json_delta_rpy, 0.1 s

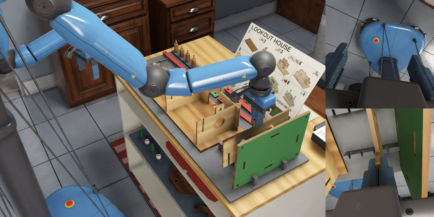R 501 -599 230, 4 -3 -100, -25 -97 2, 6. L 357 160 146, 0 0 -100, 0 -100 0, 94. Base. Camera -322 -1057 1063, 51 57 -65, 71 -70 -5

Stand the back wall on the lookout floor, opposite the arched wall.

{"right": {"position": {"x": -10.7, "y": 18.2, "z": 3.6}, "rotation": {"roll": -1.2, "pitch": -2.0, "yaw": 0.0}, "grip": 0.00}}
